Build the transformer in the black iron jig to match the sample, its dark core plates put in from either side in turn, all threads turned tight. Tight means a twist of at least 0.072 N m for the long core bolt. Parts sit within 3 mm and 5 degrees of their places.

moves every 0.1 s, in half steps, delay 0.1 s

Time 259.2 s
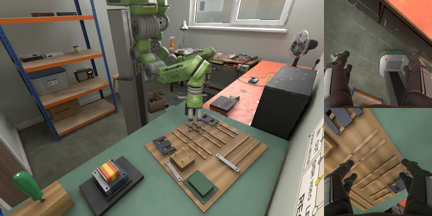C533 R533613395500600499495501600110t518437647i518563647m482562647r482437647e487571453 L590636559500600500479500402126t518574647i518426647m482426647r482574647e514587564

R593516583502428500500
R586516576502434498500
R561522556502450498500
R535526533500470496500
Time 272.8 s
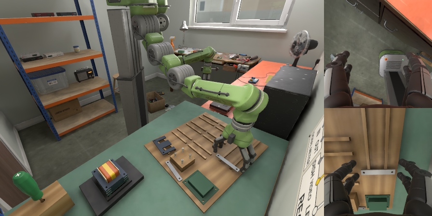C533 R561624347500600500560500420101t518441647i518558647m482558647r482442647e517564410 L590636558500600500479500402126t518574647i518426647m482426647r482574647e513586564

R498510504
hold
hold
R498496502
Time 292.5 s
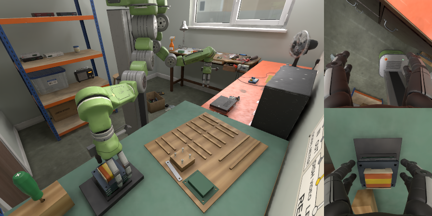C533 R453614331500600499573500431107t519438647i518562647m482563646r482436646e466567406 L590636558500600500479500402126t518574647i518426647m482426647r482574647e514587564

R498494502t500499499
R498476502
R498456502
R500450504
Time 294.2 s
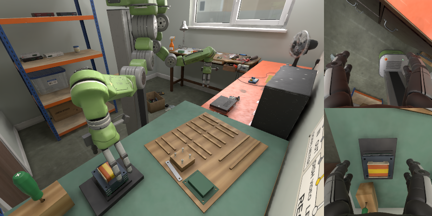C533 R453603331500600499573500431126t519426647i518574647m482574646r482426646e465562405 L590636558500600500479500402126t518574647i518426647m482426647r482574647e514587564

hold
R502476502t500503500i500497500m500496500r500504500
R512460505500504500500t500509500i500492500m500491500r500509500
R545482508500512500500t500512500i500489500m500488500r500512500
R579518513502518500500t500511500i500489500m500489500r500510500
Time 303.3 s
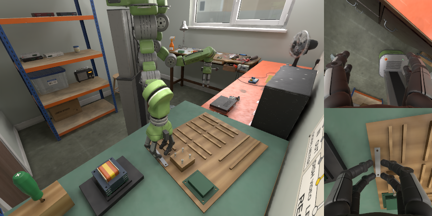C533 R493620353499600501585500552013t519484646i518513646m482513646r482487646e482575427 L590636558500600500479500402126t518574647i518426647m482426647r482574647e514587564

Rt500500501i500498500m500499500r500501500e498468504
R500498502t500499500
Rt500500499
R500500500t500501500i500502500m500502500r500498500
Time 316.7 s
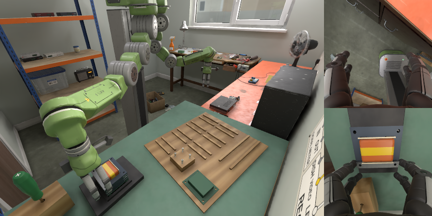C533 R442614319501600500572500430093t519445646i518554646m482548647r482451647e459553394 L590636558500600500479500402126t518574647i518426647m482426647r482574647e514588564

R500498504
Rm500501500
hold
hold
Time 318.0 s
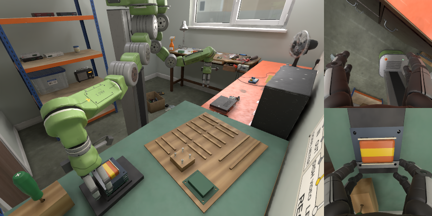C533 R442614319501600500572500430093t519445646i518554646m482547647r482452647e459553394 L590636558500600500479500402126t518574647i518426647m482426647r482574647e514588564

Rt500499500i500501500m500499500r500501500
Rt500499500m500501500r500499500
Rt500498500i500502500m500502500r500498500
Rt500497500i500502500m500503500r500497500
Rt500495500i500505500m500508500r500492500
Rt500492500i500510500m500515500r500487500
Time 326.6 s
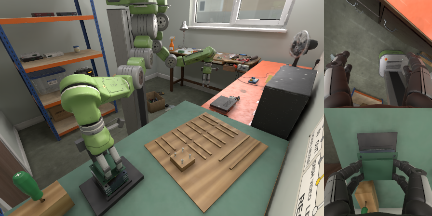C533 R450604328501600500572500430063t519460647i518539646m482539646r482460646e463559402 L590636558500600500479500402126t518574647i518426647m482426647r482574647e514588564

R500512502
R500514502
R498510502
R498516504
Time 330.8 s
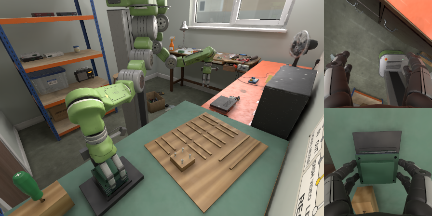C533 R450613328501600500572500430092t519445647i518553647m482553647r482445647e464564402 L590636559500600500479500402126t518574647i518426647m482426647r482574647e514590564

R498524502
R498524502
R498522504
R498520504
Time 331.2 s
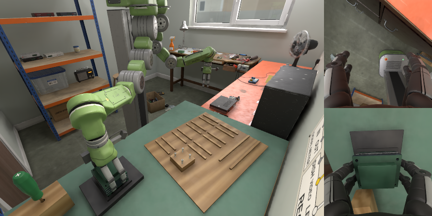C533 R450617327501600500572500430092t519445647i518553647m482554647r482446647e464566402 L590636558500600500479500402126t518574647i518426647m482426647r482574647e514590563

R498520504
R500522504
R498518504
R498512504
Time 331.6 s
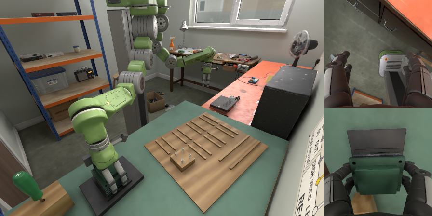C533 R450620327501600500572500430092t519445647i518553647m482554647r482446647e464567403 L590636559500600500479500402126t518574647i518426647m482426647r482574647e514590563

hold
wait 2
Rt500502500i500496500m500496500r500504500
Rt500499500i500500501m500500501r500500501
Ri500501500m500501500r500499500
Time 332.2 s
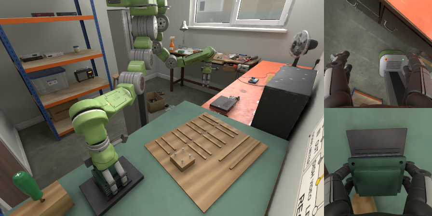C533 R450621327501600500572500430094t519444647i518554647m482555647r482445647e464567403 L590636559500600500479500402126t518574647i518426647m482426647r482574647e514590563

Rt500498500i500501500m500501500r500498500
Rt500498500i500502500m500502500r500498500
Rt500497500i500503500m500503500r500497500
Rt500497500m500503500r500497500
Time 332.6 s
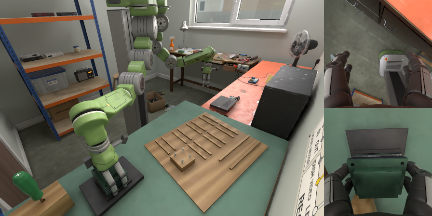C533 R450621328501600500572500430098t519442647i518556647m482556647r482443647e464567403 L590636558500600500479500402126t518574647i518426647m482426647r482574647e514590563

hold
Ri500502500
hold
R500484502
R500460504
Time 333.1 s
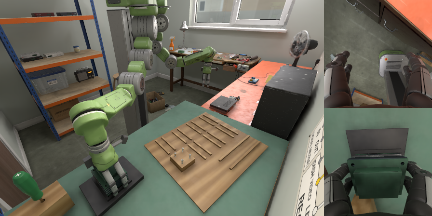C533 R450621328501600501572500430103t519440647i518559647m482559647r482441647e464567403 L590636558500600500479500402126t518574647i518426647m482426647r482574647e514590564

R498434504500496500500
R498414504500488500500t500501500
R498424502500470500500
R500460502500448500500
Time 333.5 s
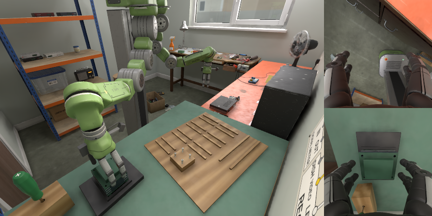C533 R450607328500600500576499435103t519440647i518559647m482559647r482441647e464563402 L590636558500600500479500402126t518574647i518426647m482426647r482574647e514590564

R500488502502432500500
R498498500502428500500
R498498500500428500500
R500498502500428500500
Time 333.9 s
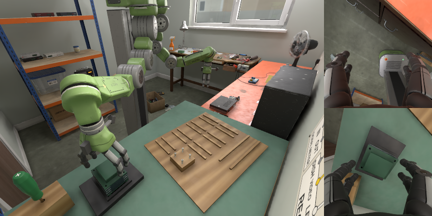C533 R450604327500600501598500479102t519441647i518559647m482559647r482441647e464559401 L590636558500600500479500402126t518574647i518426647m482426647r482574647e514590564

R500498504500426500500
R498498504500426500500
R498498504500428500500
R498498504500428500500
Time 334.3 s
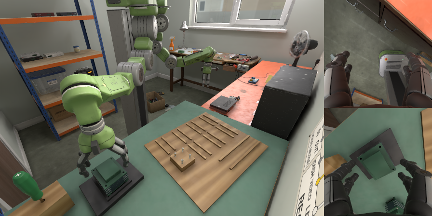C533 R450604328500600501594500534102t519441647i518559647m482559647r482441647e464557402 L590636559500600500479500402126t518574647i518426647m482426647r482574647e514590564

R500506502500436500500
R500516502500450500500
R500530504500468498500
R498538502
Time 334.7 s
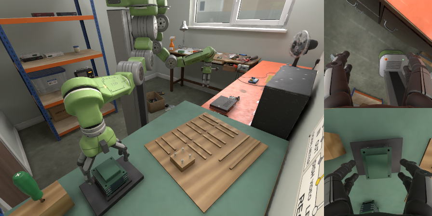C533 R450607328499600501571500570102t519441647i518559647m482559647r482441647e464556402 L590636558500600500479500402126t518574647i518426647m482426647r482574647e514590564

R498534502
hold
hold
hold
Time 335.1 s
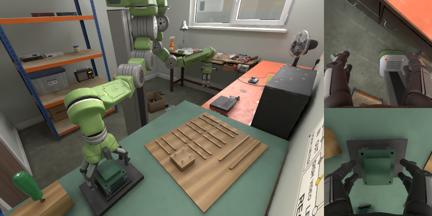C533 R450613328500600501570499572102t519441647i518559647m482559647r482441647e464559403 L590636558500600500479500402126t518574647i518426647m482426647r482574647e514590564

hold
Rt500506500i500496500m500496500r500504500
Rt500511500i500490500m500490500r500510500
Rt500511500i500489500m500489500r500511500
Rt500507500i500489500m500489500r500510500
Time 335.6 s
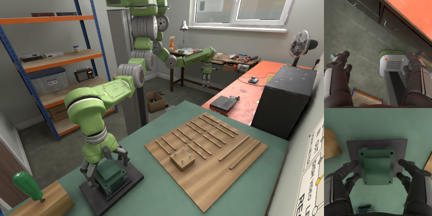C533 R450613328500600501570499572084t519451647i518551647m482550647r482449647e464559403 L590636558500600500479500402126t518574647i518426647m482426647r482574647e514590564

Rt500504500i500496500m500496500r500504500
Rt500491500i500496500m500496500r500504500
Rt500495500m500496500
Rt500501500i500491499m500491499r500509499
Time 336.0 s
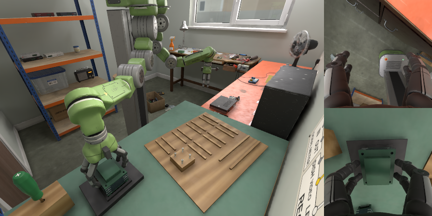C533 R450612328500600501570499572083t519447647i518546647m482546647r482452647e464559403 L590636558500600500479500402126t518574647i518426647m482426647r482574647e514590564

R498502502
R498510502i500493500
R498514502m500493500
R498518504
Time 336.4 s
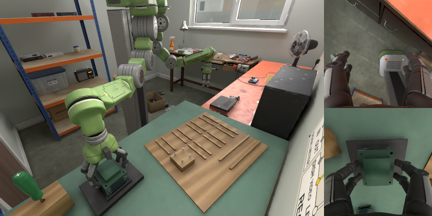C533 R450614328500600501570499572078t519451647i518544647m482544646r482453646e464559403 L590636559500600500479500402126t518574647i518426647m482426647r482574647e514590564

R498522502
R498524502
R498522502
R498520502
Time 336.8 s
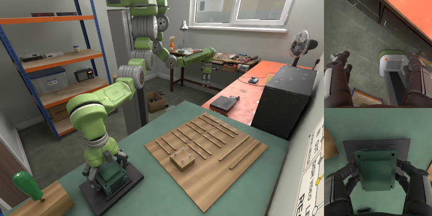C533 R450617328500600501570499572077t519451647i518544647m482544646r482453646e464560403 L590636559500600500479500402126t518574647i518426647m482426647r482574647e514590563

R498518502
R498520504
R498516504
R498510502
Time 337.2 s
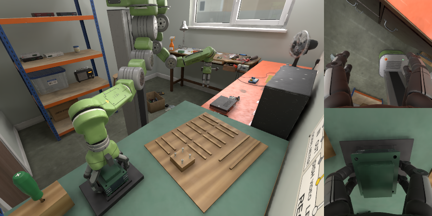C533 R450621328500600501570499572077t519451647i518544647m482544646r482453646e464562403 L590636559500600500479500402126t518574647i518426647m482426647r482574647e514590563

Rr500509501
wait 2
Ri500497500m500496500r500504500
Rt500501500i500499500m500499500r500500499
Rt500499500i500501500m500501500r500499500
Rt500498500i500502500m500502500r500498500
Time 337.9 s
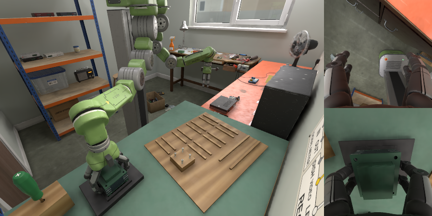C533 R450621328500600501570499572078t519451647i518545647m482545646r482452646e464562403 L590636559500600500479500402126t518574647i518426647m482426647r482574647e514590563

Rt500497500i500502500m500502500r500498500
Rt500496500i500503500m500503500r500497500
Rt500495500i500506500m500506500r500496500
Rt500498500i500506500
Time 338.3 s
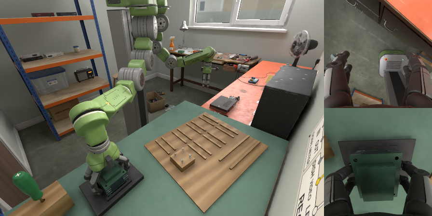C533 R450622328500600501570499572083t519448647i518547647m482548646r482450646e464562403 L590636558500600500479500402126t518574647i518426647m482426647r482574647e514590563

Rt500501499
hold
Rt500501500
hold
R500488502
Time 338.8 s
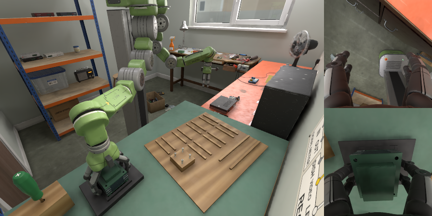C533 R450622328500600501570499572090t519447646i518553647m482553646r482447646e464562403 L590636558500600500479500402126t518574647i518426647m482426647r482574647e514590564

R500468504
R498446504
R498430502
R498430502
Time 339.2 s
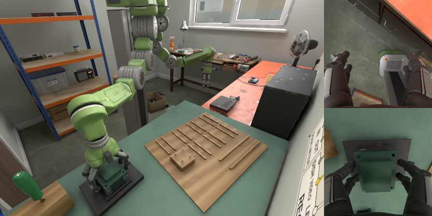C533 R450615328500600501570500572090t519447647i518553647m482553646r482447646e464560403 L590636558500600500479500402126t518574647i518426647m482426647r482574647e514590564

R500444502
R498466502
R498484502
hold
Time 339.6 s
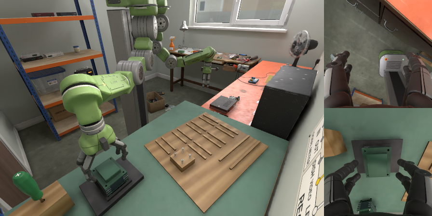C533 R450604328500600500570500572090t519447647i518553647m482553646r482447646e464555402 L590636559500600500479500402126t518574647i518426647m482426647r482574647e514590564

hold
R515488511500506500500t500503500i500497500m500497500r500504500
R536482521500512500500t500508500i500492500m500491500r500509500e520500518 Le500502500
R567492536500522500500t500511500i500488500m500487500r500513500
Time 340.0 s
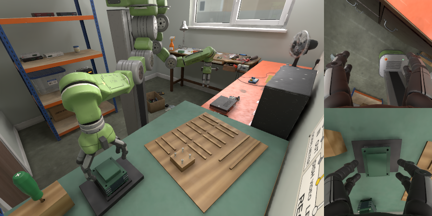C533 R451603328500600501571499571089t519448647i518552647m482552646r482448646e464554403 L589636558500600500479500402126t518574647i518426647m482426647r482574647e514590564

R592504548500532500500t500509500i500488500m500488500r500513500
R605512556500536500500t500506500i500488500m500488500r500513500
R611514556502538500500t500504500i500488500m500488500r500512500
R611516556502538500500t500506500i500488500m500488500r500512500e546524544 Le500502500
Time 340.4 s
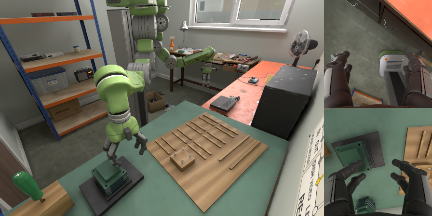C533 R470603337500600499584501554064t519459647i518539647m482538646r482463646e473561412 L590636559500600500479500402126t518574647i518426647m482426647r482574647e514590563

R611516558502538498500t500510500i500488500m500488500r500512500e544518546 Le500504500
R611516558502540498500t500512500i500488500m500488500r500511500
R609514558502540498500t500512500i500488500m500488500r500511500
R607514556502536498500t500513500i500495500m500495500r500504500
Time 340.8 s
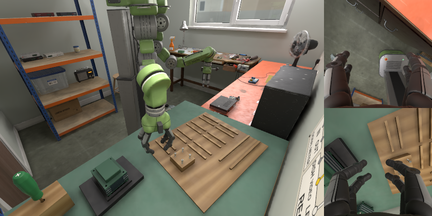C533 R494606349499600500596501528039t519470647i518524647m482523647r482477646e483566422 L590636558500600500479500402126t518574647i518426647m482426647r482574647e514591563

R598514551500532498500t500512500i500494500m500495500r500505500
R569520536500524498500t500503499i500494499m500495499r500505499
R540524522502514498500t500504498i500488497m500489497r500511497
R515516509502506498500t500502500i500499500m500499500r500501500
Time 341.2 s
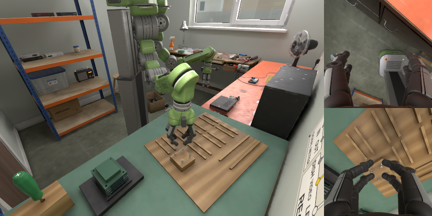C533 R514610359500600500600500505017t519483647i518516647m482516646r482484646e490572428 L590636559500600500479500402126t518574647i518426647m482426647r482574647e514590563

R502506504t500506499i500497499m500497499r500502499
Rt500500501i500505502m500504502r500496502
Ri500503501
R500500502t500498501
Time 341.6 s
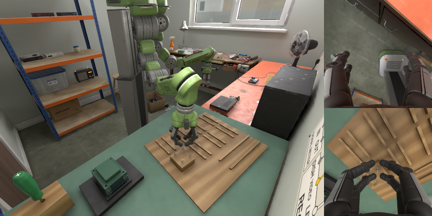C533 R516613360500600501600500502011t519486646i518513646m482513646r482487646e490574428 L589636558500600500479500402126t518574647i518426647m482426647r482574647e514590563

R498514504498500500500
R493528505498502502500i500501500m500501500e497516512
R495534506e497514514
R498530504498500500500
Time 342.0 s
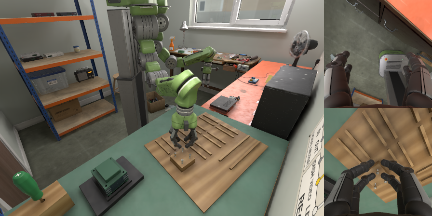C533 R516617360500600500600500501014t519485647i518515647m482515647r482486647e490576430 L590636558500600500479500402126t518574647i518426647m482426647r482574647e514590563

R498518502
hold
hold
hold
Rt500506500i500495500m500494500r500505500
